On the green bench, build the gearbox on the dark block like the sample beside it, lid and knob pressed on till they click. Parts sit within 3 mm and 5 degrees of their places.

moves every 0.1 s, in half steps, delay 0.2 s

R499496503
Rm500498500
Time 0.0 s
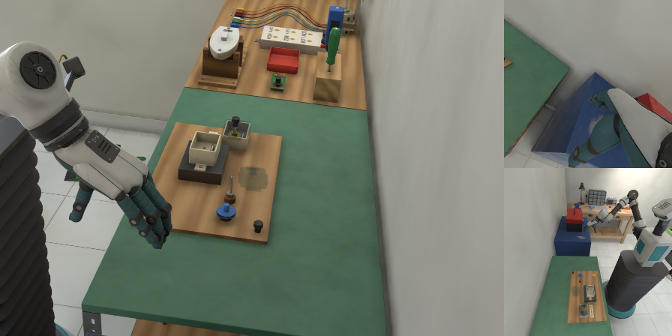C533 R465630417500600500599500484096t515488623i521606624m504606625r487607622l472604602e369545405

Ri498500500m500481499r500489501l500498501
Ri496500500m500456485r500458494l502476507
Ri495500500m502445462r502437467l506446496
Rm502459456r503450448l507439468
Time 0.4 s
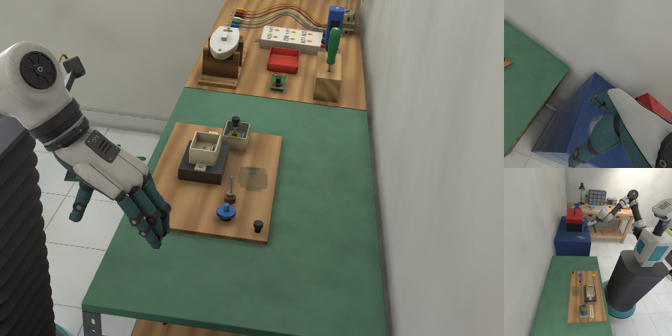C533 R465630417500600500599500484096t515488623i520606624m504594625r487599622l472602603e369545405

Ri498500500m502483469r502477457l505462455
Rl501489465
Rm500499494l500500486
Rt500501500i500499500m500500496r500501495l500501494
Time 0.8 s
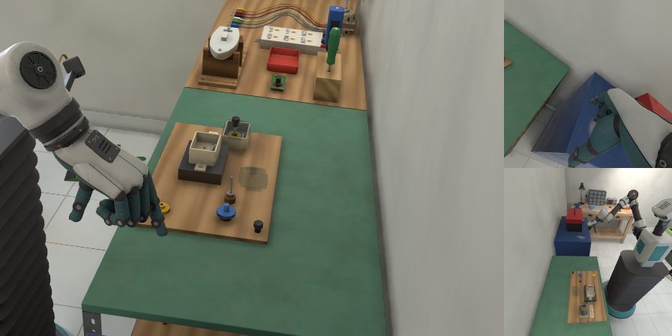C533 R465630417500600500599500484071t515488623i516605624m506544579r490540572l479538570e369545405

Rt500512501i500489501m500500497
R497494504t500514501i500488501
Rt500515501i500485501
R499494503t500513500i500486500
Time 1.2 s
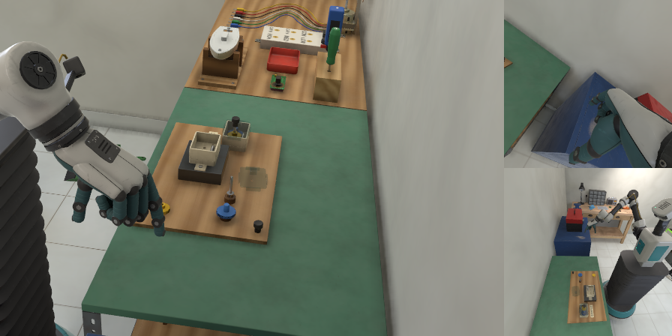C533 R465630417500600500599500484066t515491624i516601625m506544575r490540567l478539561e369545405

Rt500513500i500487500
Rt500513500i500488500
Rt500512500i500488500
Rt500509500i500488500
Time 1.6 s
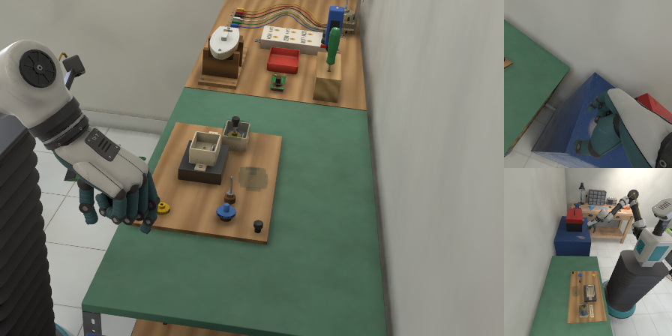C533 R465629417500600500599500484035t515512624i516581625m506544575r490540566l478539560e369545406

Rt500509500i500489500
R498496505t500509500i500495500
R496494506t500503500i499496500
Rt500504500
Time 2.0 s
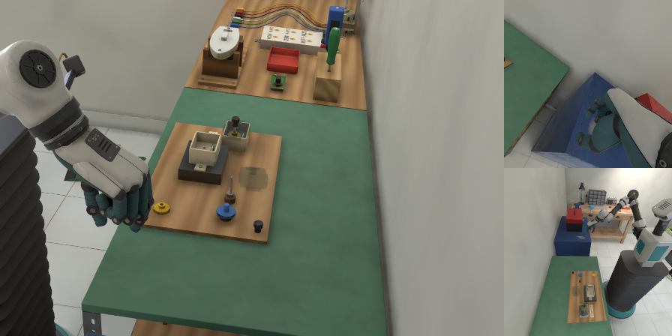C533 R465629417500600500599500484016t515524625i516567626m506544575r490540566l478539560e369545406

Rt500506498i500492498m500500499r500500499l501500499
Rt500502500i500499500m500500499
Rm500499500
Rm500500501
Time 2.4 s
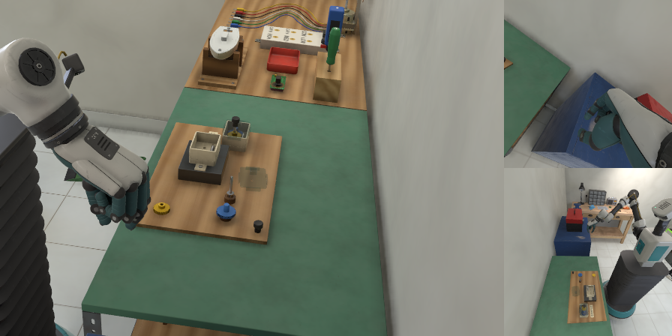C533 R465629418500600500599500484007t515530624i515561625m506544574r490540566l479539560e369544406

B498503507
Rr500500501 B494507518
B490512532
B486517544
B482522555
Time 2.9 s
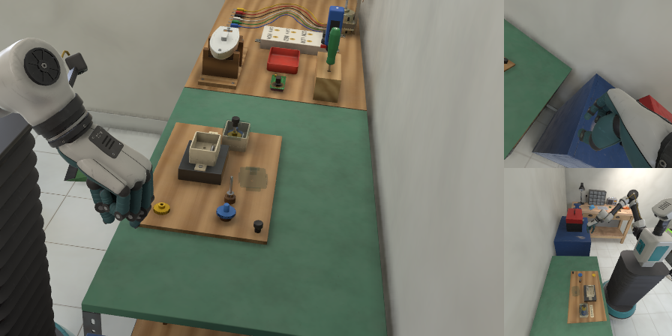C533 R466629421500600501599500486010t515529625i515564626m506544575r490540566l479539559e371544408

B478525564
B476527571
B474529577
B473530579
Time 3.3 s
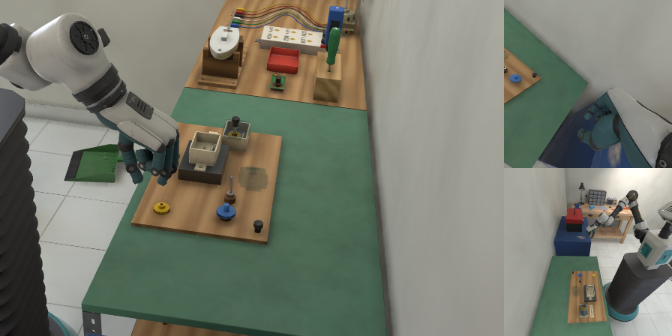C533 R473629449500600500600500501010t515529625i515564626m506544575r490540566l479539559e380544420

B473530579
B474529576
B475527572
B478524565
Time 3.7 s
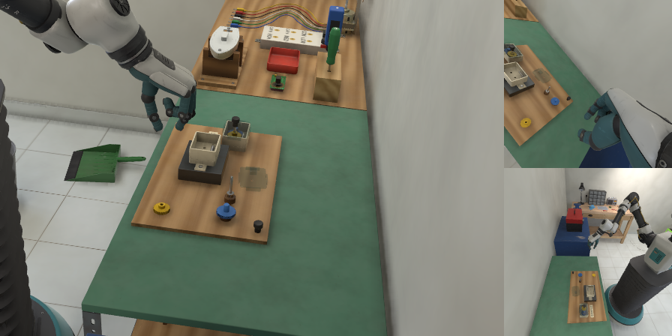C533 R474629490500600500597500523010t515529625i515564626m506544575r490540566l479539559e391544441

B481521557
B485517546
B489513533
B494508520
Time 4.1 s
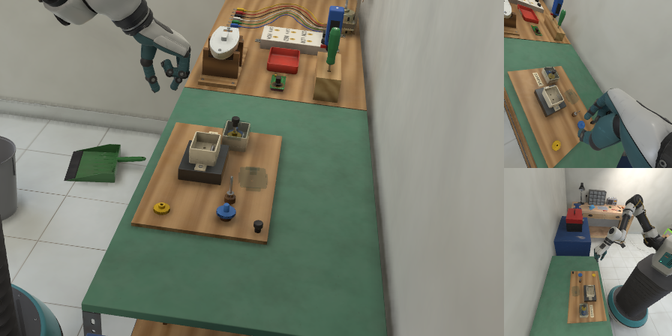C533 R468629524500600500591500542010t515529625i515564626m506544575r490540566l479539559e396545460

hold
hold
hold
hold
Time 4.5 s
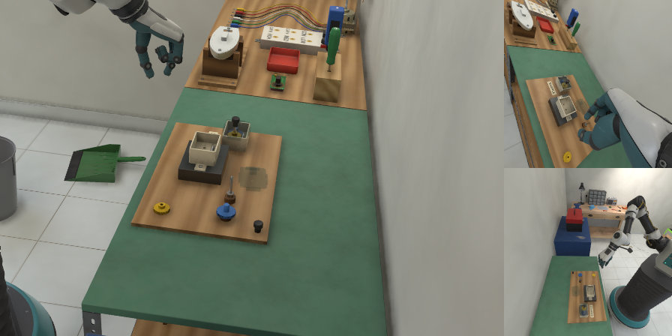C533 R464629536500600500588500548010t515529625i515564626m506544575r490540566l479539559e397545467

hold
hold
R498496501
R503494496
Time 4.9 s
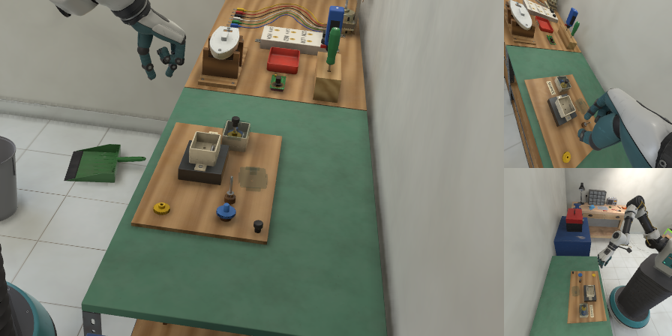C533 R465629535500600500588500548010t515529625i515564626m506544575r490540566l479539559e397544467

R508492494501500497500
R513486491502500495500
R518482486503500492500
R524478481502500490500
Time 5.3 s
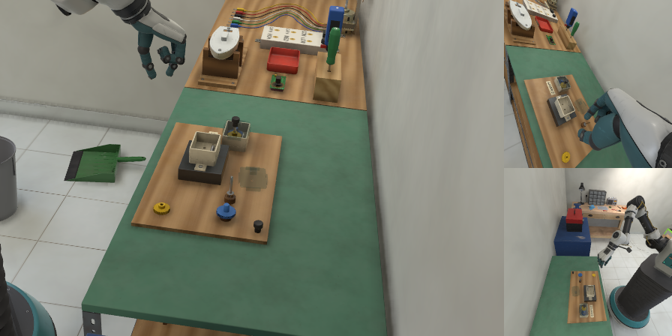C533 R466628534500600500588500548010t515529625i515564626m506544575r490540566l479539559e397545466

R527476475503502487500
R532474470503502487500
R535472464503502487500
R539472458502502486500
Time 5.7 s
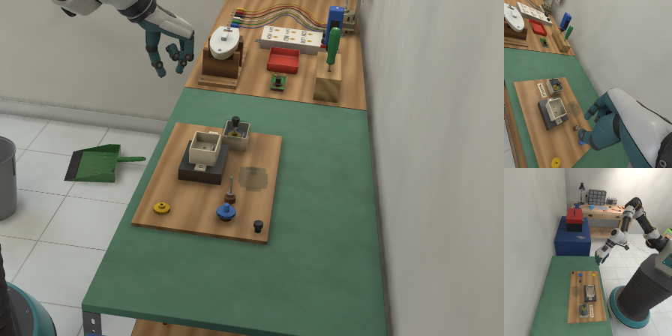C533 R471625531507600502588493547010t515529625i515564626m506544575r490540566l479539559e397550460

R542474451502504486500
R542478447502504486500
R544480441502506486500
R542488438502506486500
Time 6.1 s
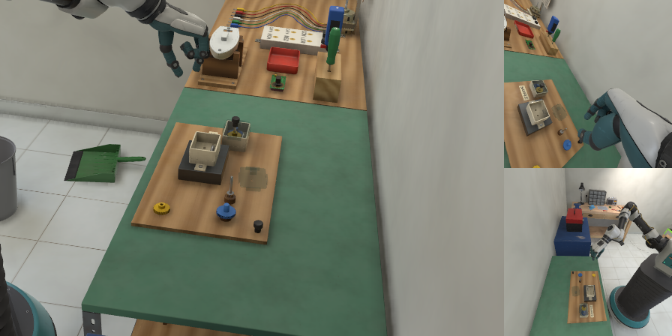C533 R480620522516599504588484546010t515529625i515564626m506544575r490540566l479539559e396560450

R541496436500508487500
R540504434499508489500
R539512435500508491500
R535522437499508494500
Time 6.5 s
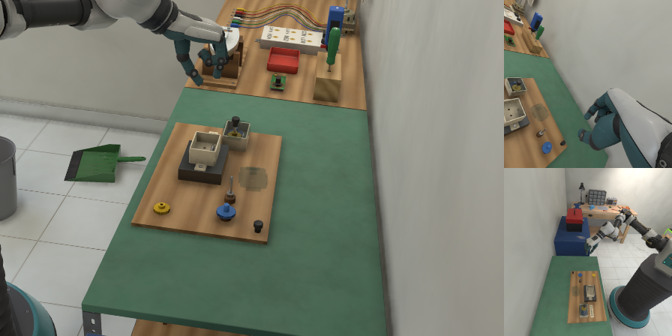C533 R490618509526597504587475542010t515529625i515564626m506544575r490540566l479539559e396577441

R533532442500508496500
R530542449499508498500
R526550458498508501500e509604513
R520558465497506504500e515602521
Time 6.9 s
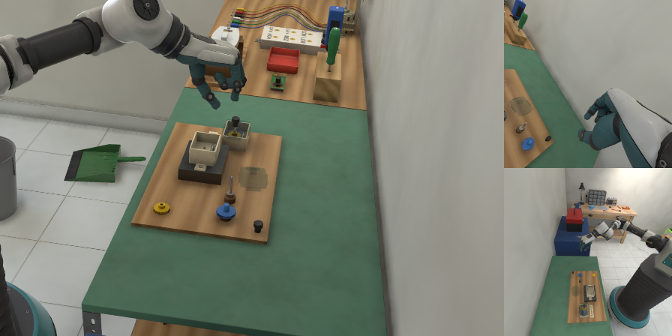C533 R497622497530595503588471537010t515529625i515564626m506544575r490540566l479539559e397597438

R517564476499504507500
R516570487499500507500
R513572498498498510500
R507572510498498510500
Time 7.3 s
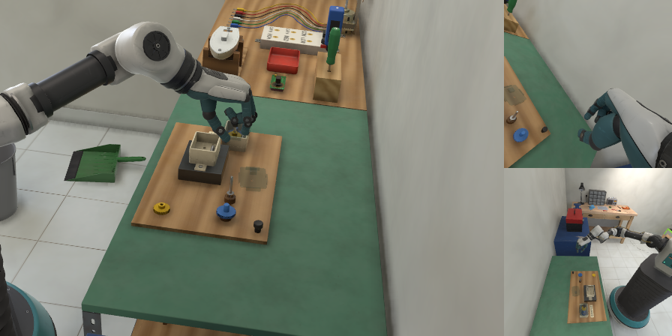C533 R503635488527596501591474533010t515529625i515564626m506544575r490540566l479539559e400618442

R503570519499496512500
R500566527499494512500
R499562532499494512500
R497558538499492512500
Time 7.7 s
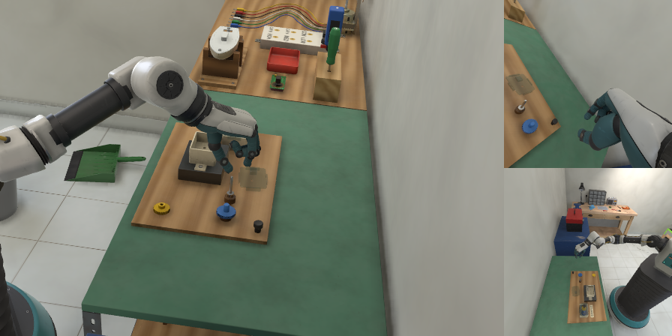C533 R505651489520598501592481535010t515529625i515564626m506544575r490540566l479539559e403635451

R494554541498490510500
R494546541498490510500
R491540540500492509500
R492530538501492506500
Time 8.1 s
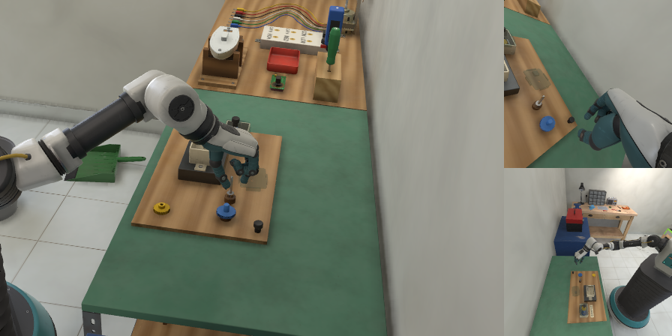C533 R504663496512599502591489541010t515529625i515564626m506544575r490540566l479539559e405646463

R490526534501492506500
R492518529500494504500
R494512523499496503500
R496506513499496503500
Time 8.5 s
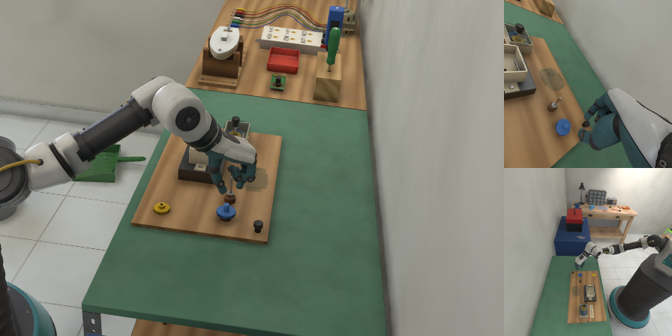C533 R503672504506600502589494546010t515529625i515564626m506544575r490540566l479539559e406652471

R496500506
hold
hold
hold
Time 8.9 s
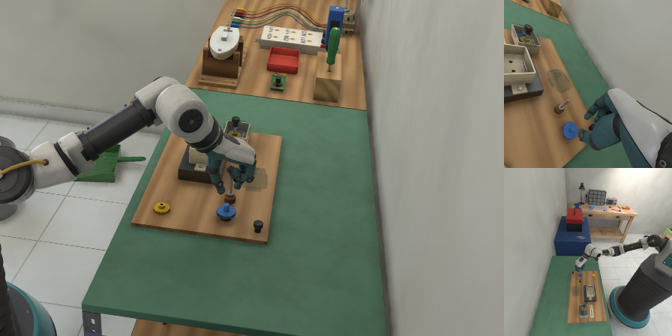C533 R502674507504600502587496548010t515529625i515564626m506544575r490540566l479539559e407654475

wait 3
R498512501
R496528502
R495538503500502500500
R494538501
R496532500
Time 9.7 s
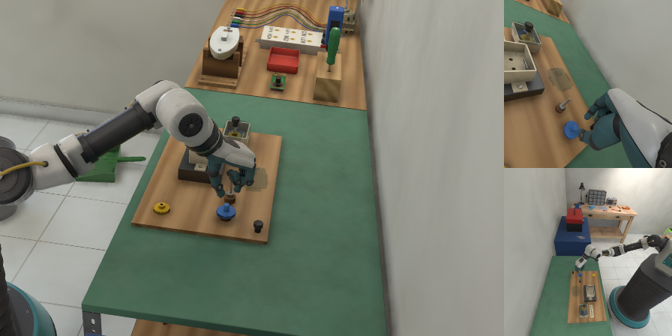C533 R502676507504600502587496548010t515529625i515564626m506544575r490540566l479539559e406655475

R497526499
R498514501
hold
hold
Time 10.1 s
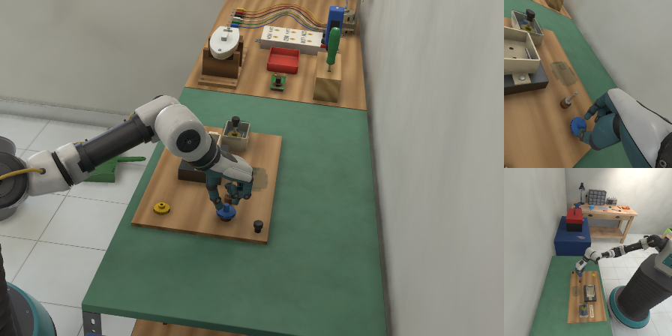C533 R502684507504600502588496548010t515529625i515564626m506544575r490540566l479539559e404657476

Rt500506500i501495500
hold
Rt500506500i501494500
Rt500505500i500494500
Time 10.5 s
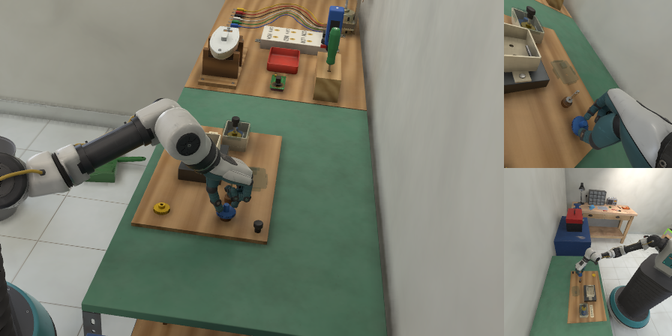C533 R502685507504600502588496548006t515532625i516562626m506544575r490540566l479539559e404657476

Rt500501500i500496500
Rt500506498i500495498m500500499r500500499
Rt501511496i502490496m500500497r500500497l500500498
Rt501516494i502487494
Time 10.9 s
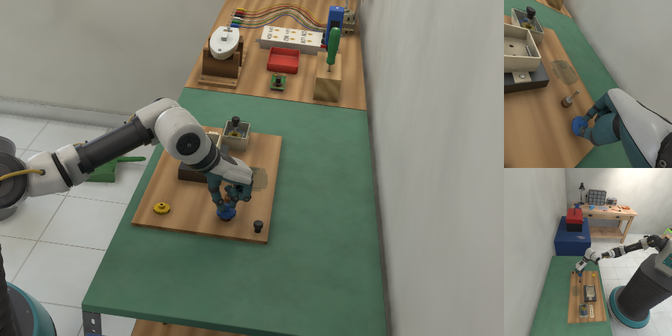C533 R502685507504600502588496548002t515534625i516558626m506544575r490540566l479539559e404657476

Rm500500497r500500497l501500497
Ri502486495m500500497r500500497
Rt501512496i502488496m500500497r500500497l501501498
Rt501507498i501492498m500500497r500500497l500500498
